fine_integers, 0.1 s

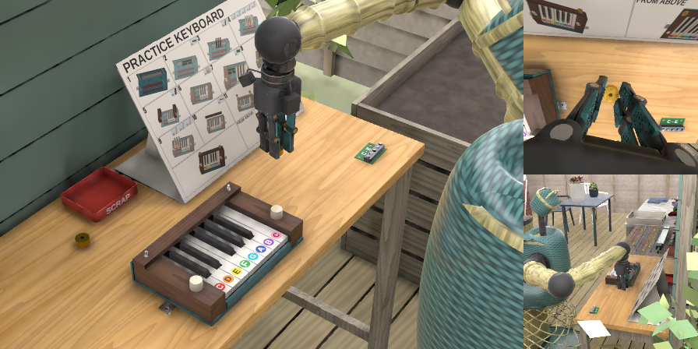R 602 -102 79, 0 0 -100, -24 -97 0, 23. Camera -189 1018 1049, 47 -64 -61, -80 -59 0
60160,-10243,7917,-31180,3801,50,2319

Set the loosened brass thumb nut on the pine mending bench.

60103,-14987,6009,-30011,9286,82,0
